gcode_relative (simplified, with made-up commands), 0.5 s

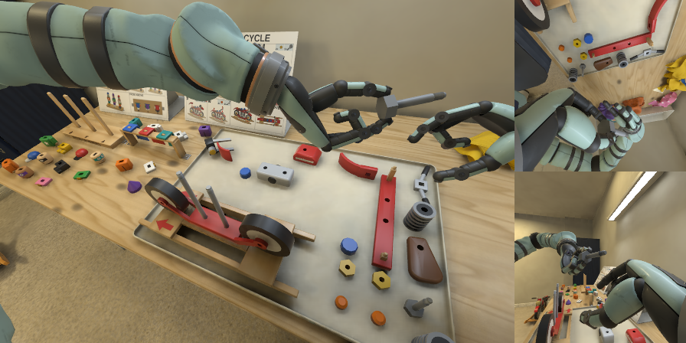R 491 -57 247, -47 76 -45, 55 66 52, 27, tips 13 12 105, 13 67 105, 6 37 62. L 482 15 308, 42 -90 12, 36 29 89, 10, tips 13 -23 104, 13 -54 105, 5 -38 53. Base. Head 25 31. Camera 236 38 454, 58 36 -73, 40 -91 -13

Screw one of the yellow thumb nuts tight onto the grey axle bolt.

T1 G91 G1 X-22.8 Y12.5 Z-51.9 A-5.0 B-29.0 C13.6 S26.8
T2 G91 G1 X0.0 Y0.0 Z0.0 A0.0 B0.0 C0.0 S0.0
